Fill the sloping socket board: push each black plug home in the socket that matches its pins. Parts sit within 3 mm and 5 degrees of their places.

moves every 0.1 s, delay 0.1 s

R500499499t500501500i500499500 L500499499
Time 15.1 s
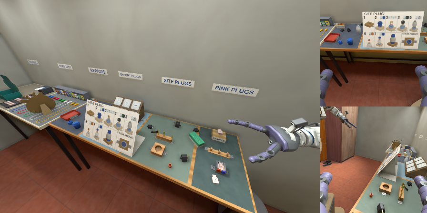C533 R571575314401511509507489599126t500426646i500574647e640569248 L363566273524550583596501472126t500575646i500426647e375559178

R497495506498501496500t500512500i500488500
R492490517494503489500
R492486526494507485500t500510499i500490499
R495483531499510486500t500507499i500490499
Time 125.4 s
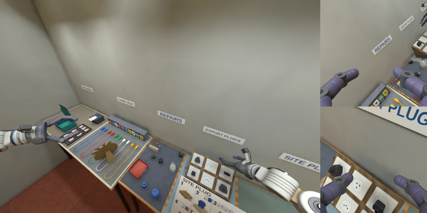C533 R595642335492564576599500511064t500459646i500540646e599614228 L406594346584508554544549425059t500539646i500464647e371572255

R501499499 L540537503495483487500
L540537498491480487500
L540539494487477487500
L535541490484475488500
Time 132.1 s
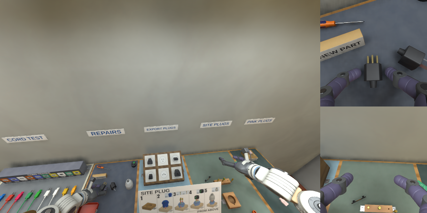C533 R595642336492564576599500511064t500459646i500540646e599614229 L411701323514580558597501475035t500525646i500474647e404615234

L501500499t500495500i500506500
Lt500495500i500506500
L501501498t500495500i500506500
L500501498500500499500t500489496i500519493
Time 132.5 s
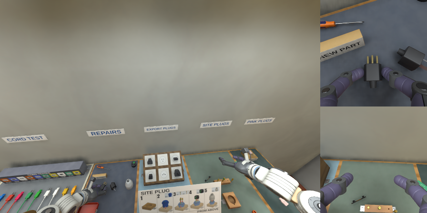C533 R595642336492564576599500511064t500459646i500540646e599614229 L411701323514580558597501475026t500520646i500478647e404615235

Lt500477489i500536482
Lt500468482i500547470
Li500545471
Li500546471
hold
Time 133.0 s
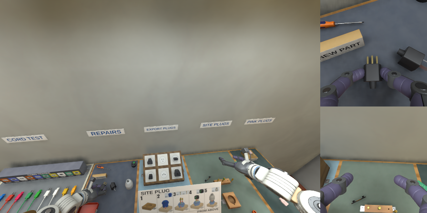C533 R595642336492564576599500511064t500459646i500540646e599614229 L411701323515580558597500475021t500517645i500480646e404615235

hold
L500485498
L500472499501499502500
L499471499505495508500t500472485i500543474e498502474
L499478498509488514500t500471484i500544473e511506471
L496478501510481515500t500469483i500546471e523509478
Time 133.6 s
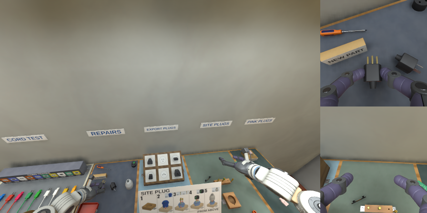C533 R595642336492564576599500511064t500459646i500540646e599614229 L410693323510579560597505478021t500517645i500480646e403615228

L492473506507476512500
L486463512501478504500
L482454516497484495500
L474451514497491492500
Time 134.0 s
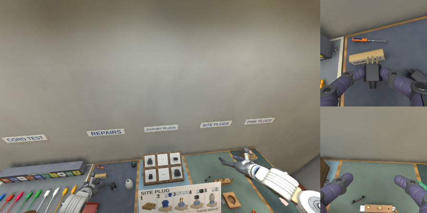C533 R594643336492564576599500511064t500459646i500540646e599614229 L405680327480574564598519509021t500517645i500480646e411618225

L469452507499496492500
L470451493504500493500
L474453479508502494500
L478455469510502495500e495497471
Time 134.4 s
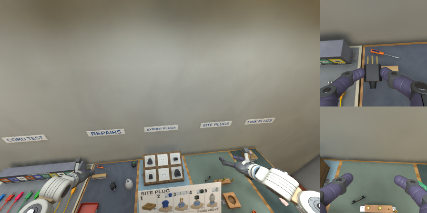C533 R595642335492565576599500511064t500459646i500540646e599614228 L394660327485575564599508514021t500517645i500480646e411618221

L482460468510502496500
L486468473509503497500
L491478480507503497500
L496488489
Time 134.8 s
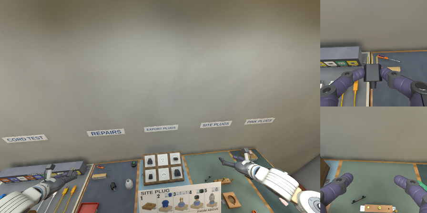C533 R595642336492564576599500511064t500459646i500540646e599614229 L387645316490567574599502511021t500517645i500480646e407615211

hold
L500498499501500500500t500474487i500540478
Lt500480491i500533484
Lt500486494i500524490
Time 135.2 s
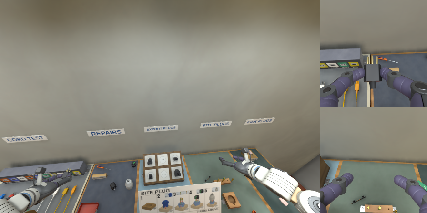C533 R595643336492565576599500511064t500459646i500540646e599614229 L387643314492565575599500511021t500517645i500480646e406614209

Lt500486495
B500499499
B500498497
B501497496
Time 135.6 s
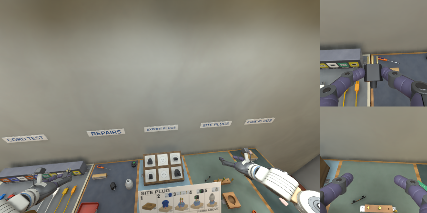C533 R595642336492564576599500511064t500459646i500540646e600614229 L387643314492565576599500511022t500519646i500480646e407615209

B501495495
B501493494
B501492493
B502492491
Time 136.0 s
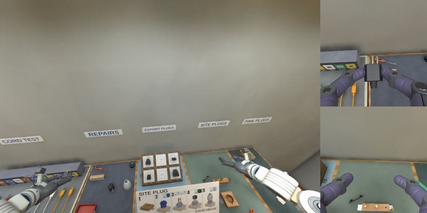C533 R595642336492565576599500511064t500459646i500540646e600614229 L387643314492565576599500511022t500519646i500480646e407615210

B502491490
B502490490
B502489490
B502489489
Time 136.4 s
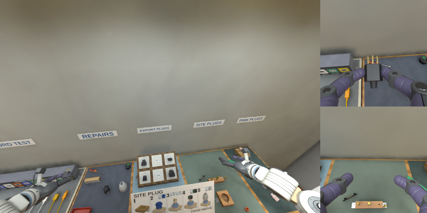C533 R595643336492565576599500511064t500459646i500540646e599614229 L387643314492565576599500511022t500519646i500480646e406615209

Lt500484494i500523491 B501489489
B501490489
B502490490
B502491490
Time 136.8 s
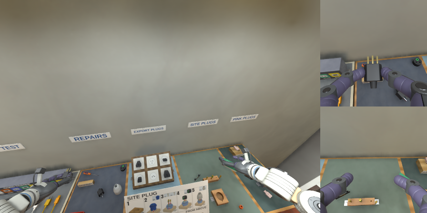C533 R595643336492564576599500511064t500459646i500540646e600614229 L387643314492565576599500511022t500519646i500480646e406615210

L500499500 B501491491
B501492492
B501493494
B501495495
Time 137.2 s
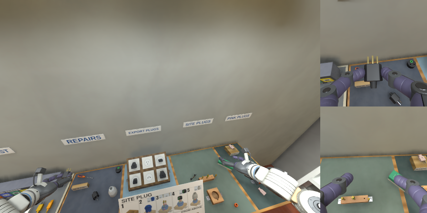C533 R595643336492564576599500511064t500459646i500540646e599614229 L387643314492565576599500511022t500519646i500480646e406615210

B501496496
hold
B500499499
hold
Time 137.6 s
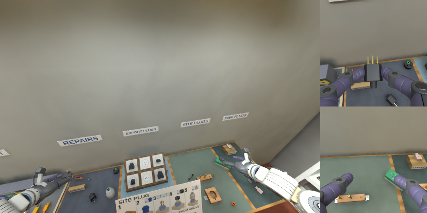C533 R595643336492564576599500511064t500459646i500540646e599614229 L387643315492565576599500511022t500519646i500480646e406615210

hold
hold
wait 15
B499500496
B496499485
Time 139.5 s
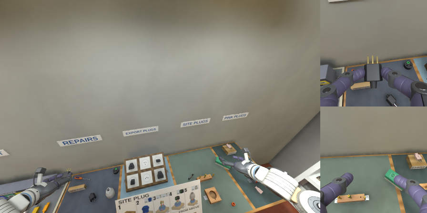C533 R595643336492565576599500511064t500459646i500540646e599614229 L387643314492565576599500511022t500519646i500480646e406615209

B493498470
B489497455
B485497443
B483497434
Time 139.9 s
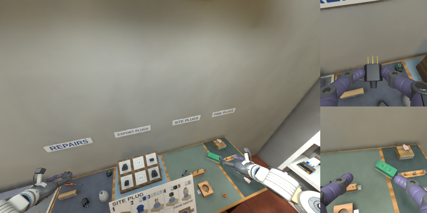C533 R595643335492565576599500511064t500459646i500540646e599614228 L387643314492565576599500511022t500519646i500480646e406614209

B482496427
B481496424
B481496424
B482497428
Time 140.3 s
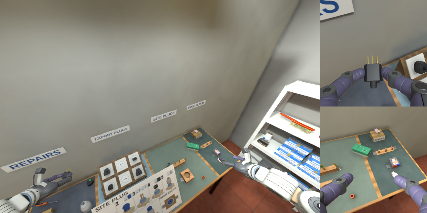C533 R595643336492564576599500511064t500459646i500540646e599614229 L387643314492565576599500511022t500519646i500480646e406615209

B484497434
B486497445
B489497458
B493498472
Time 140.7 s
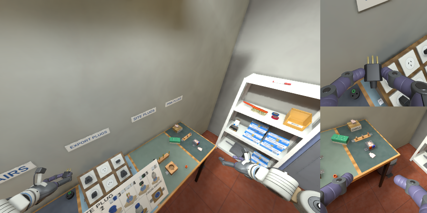C533 R595642336492564576599500511064t500459646i500540646e599614229 L387643315492565576599500511022t500519646i500480646e406615210

hold
hold
hold
hold
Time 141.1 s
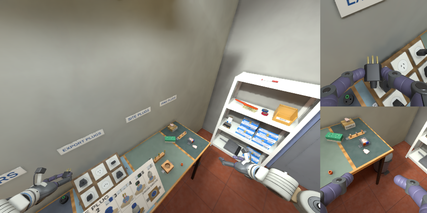C533 R595643336492564576599500511064t500459646i500540646e599614229 L387643315492565576599500511022t500519646i500480646e406615209

hold
hold
L509501508499492495500
L518504518497484489500
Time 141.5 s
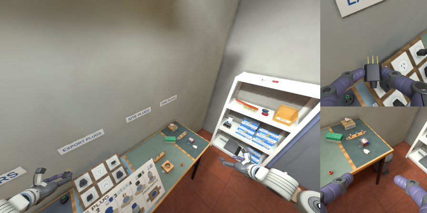C533 R595642336492564576599500511064t500459646i500540646e599614229 L388644316491565575599498514022t500519646i500480646e408615211

L528507526494477484500t500482492i500525490
L534511527491473482500t500479490i500529487
L539516523486473480500t500476488i500534484
L539521516482475480500t500473486i500538480
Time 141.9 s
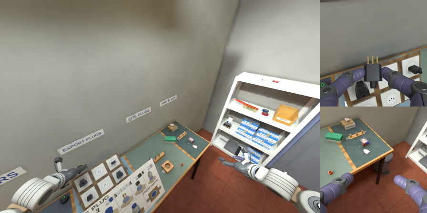C533 R595643336492565576599500511064t500459646i500540646e599614229 L398648325484575564588481544022t500518645i500480646e418619222

L534526511477483482500t500471484i500542476
L528531505473493485500t500468482i500545472
L528532493470501485500t500469482
L528533481468503485500
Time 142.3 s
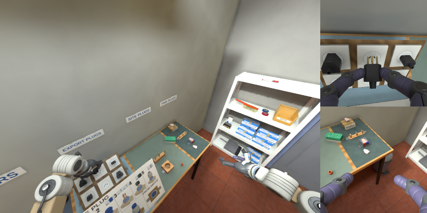C533 R594643336492565576599500511064t500459646i500540646e599614228 L414662327497596527572483568021t500517645i500480646e429617246

L528534476467504484500
L523534479470503486500
L513530488480502491500
L503525496490501496500
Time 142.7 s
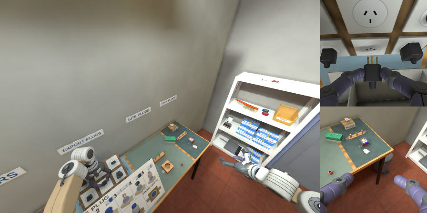C533 R594643335492565576599500511064t500459646i500540646e599614228 L424676318517598487573497569020t500517645i500480646e429610261

L499515499
hold
Lt500472485i500543475
Lt500477489i500536482
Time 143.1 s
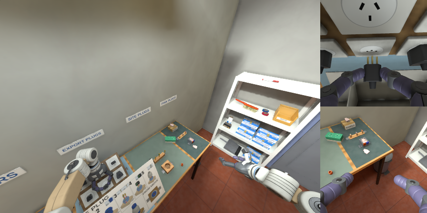C533 R595643335492564576599500511064t500459646i500540646e599614228 L424680318517597484573498569021t500517645i500480646e428609263

Lt500483493i500528489
L498500501t500486494i500523491
L497501502499500501500
L496502502498500502500t500486494
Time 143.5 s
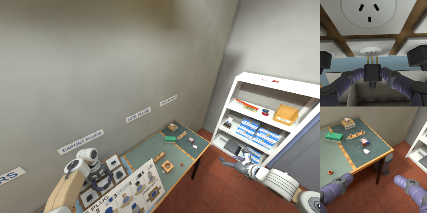C533 R595643335492564576599500511064t500459646i500540646e599614228 L423681319517597484573499568022t500517645i500479647e427608264

L496503502499500502500
L496503502
L497502502
L498501501
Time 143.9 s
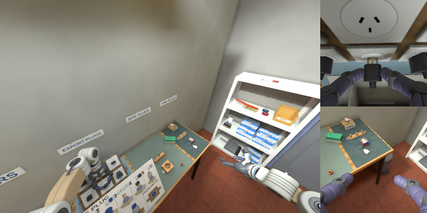C533 R595643335492564576599500511064t500459646i500540646e599614228 L422683320515597483573501568022t500518645i500479647e425606266

hold
Lt500482493i500529488
Lt500479490i500533484
L499500499t500474487i500539479
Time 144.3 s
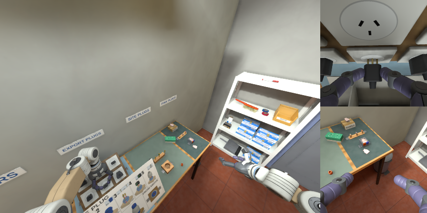C533 R594643335492564576599500511064t500459646i500540646e599614228 L422683320515597483573501568022t500518645i500480647e425606267

L498502500t500472485i500543475
L497504502t500469482i500546471
L495506504
L495507504
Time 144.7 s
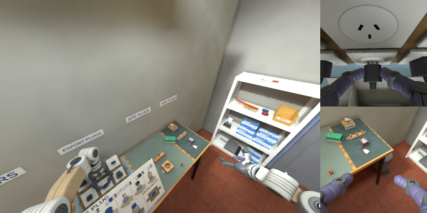C533 R594643336492564576599500511064t500459646i500540646e599614229 L421684321515597482573501568020t500517644i500480646e424604269

L495507504t500470483
L494508504
L495507504501500500500
hold
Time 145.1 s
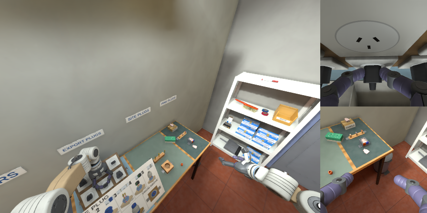C532 R594643336492564576599500511064t500459646i500540646e598614229 L420686323515597481573501568020t500516644i500480646e422602273

hold
hold
hold
L498502501501500500500t500483493i500528488
L500497499t500498500i500503500
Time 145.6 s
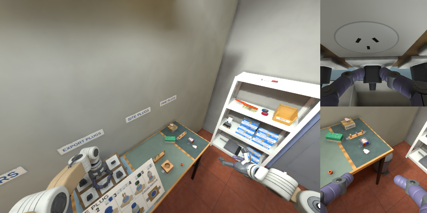C532 R594643336492564576599500511064t500459646i500540646e598614230 L419685323515597481574502568020t500516644i500480646e421601274

L503486496t500502500i500499500
L504473492502501501500t500503500i500497500
L497463486506505505500t500510500i500492499
L487459481512509508500t500520501i500482500
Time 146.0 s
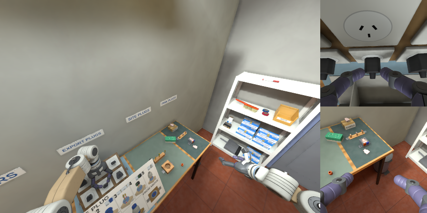C533 R595643335492565576599500511064t500459646i500540646e599614228 L421676319512598485575501566029t500521645i500476646e427609262

L477459479516513511500t500518501e510522458
L470459477519516514500e510519457
L464461476520519516500
L460462476520522517500
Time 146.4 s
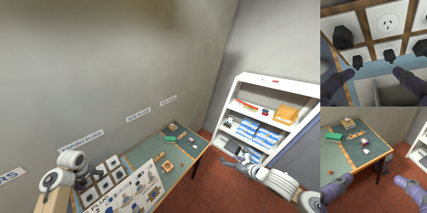C533 R595642335492564576599500511064t500459646i500540646e599614228 L411662313495600508586500551060t500539646i500462647e430616249

L456469476517525517500t500501500
L451477476513529518500
L449494478505532518500
L452513482495532517500
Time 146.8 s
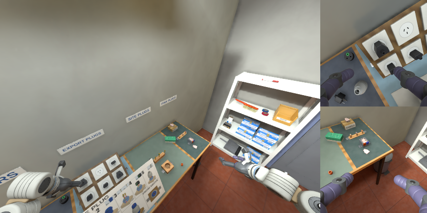C533 R594642336492564576599500511064t500459646i500540646e599614229 L392650305481592534597514517062t500540646i500461647e436620235

L458523483488532516500
L463525480485533515500
L471522478485533513500
L479518476485533511500
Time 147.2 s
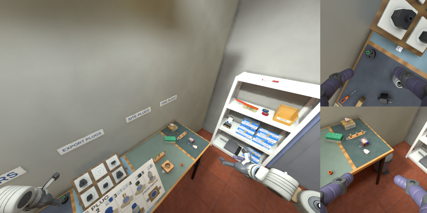C533 R595642336492565576599500511064t500459646i500540646e599614229 L375661296476593528586534463062t500540646i500461647e426620230

L484516474485534510500e477498488
L488513473485533510500e479497487
L490513471486534508500e484497488
L491514471486534504500e494499495
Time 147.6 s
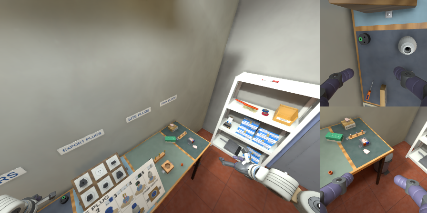C533 R595642336492565576599500511064t500459646i500540646e599614229 L370667287474594521557533425062t500540646i500461647e419619226

L490516471486534501500e499499505
L490519471486535497500e498499513
L488522471485535493500e492497518
L488522473486532491500e482494517
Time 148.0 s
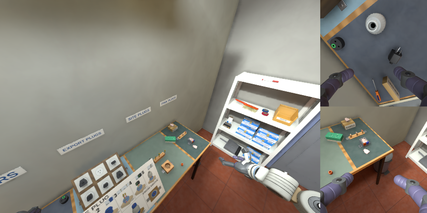C533 R595642336492564576599500511064t500459646i500540646e599614229 L365674275483598514513516402062t500540646i500461647e417619226

L489520477488527490500e477494510
L491515483491520492500e478493505
L495508489494512495500e485495501
L498503494497505498500e493498500
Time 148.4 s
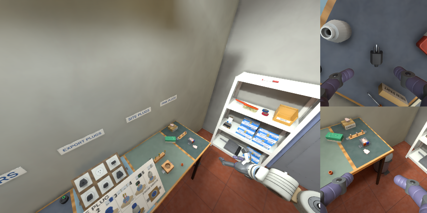C533 R595642336492564576599500511064t500459646i500540646e599614229 L362683266499600502479501402062t500540646i500461647e409617231

hold
hold
L500500500t500499500i500501500
L500511500t500495500i500505500
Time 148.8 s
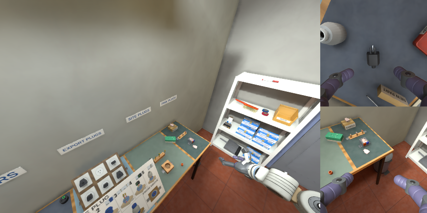C533 R595642336492565576599500511064t500459646i500540646e599614229 L362683265500600500477500403062t500540646i500461647e407616231

L500523499
L500531498t500495500i500505500
L500531499t500495500i500505500
L500525499t500495500i500505500
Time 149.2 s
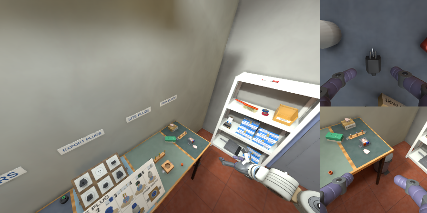C533 R595642336492564576599500511064t500459646i500540646e600614229 L361695266500600499477500403050t500533646i500467647e402614224

L500517499t500495500i500505500
L500509498t500495500i500505500
Lt500495500i500505500
Lt500495500i500505500
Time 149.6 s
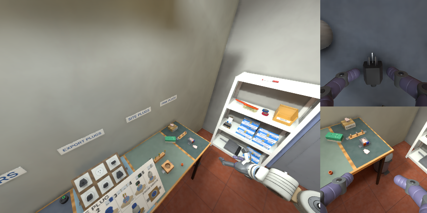C533 R595642336492564576599500511064t500459646i500540646e599614229 L361700265500600500477500403038t500527646i500473647e400613223

Lt500495500i500505500
Lt500495500i500505500
Lt500496500i500505500
Lt500495500i500505500
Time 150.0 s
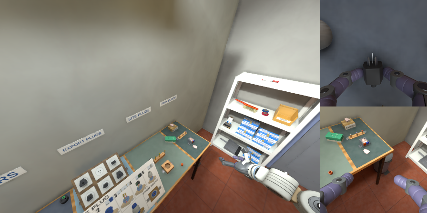C533 R595642336492564576599500511064t500459646i500540646e599614229 L361700265500600500477500403027t500521646i500477647e400614223

Lt500492497i500513495
L501499500t500480491i500531486
Lt500469483i500544473
Lt500469483i500545472
Lt500469483i500546472
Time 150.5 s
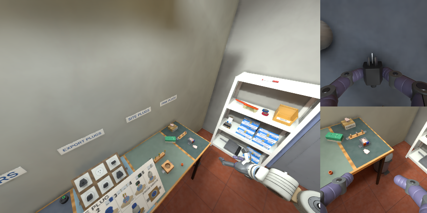C533 R595642336492564576599500511064t500459646i500540646e599614229 L361700265500600500477500403023t500519645i500479646e400614223

hold
hold
L500484500
L501470499500498500500
L502463495501490501500
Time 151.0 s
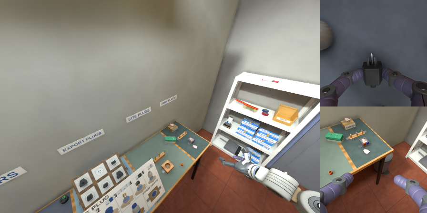C533 R595642336492565576599500511064t500459646i500540646e600614229 L362698265500600500477500403023t500518645i500479646e401614223

L503465489501481503500
L505474483501472504500
L507482482501466505500
L508484485502463505500
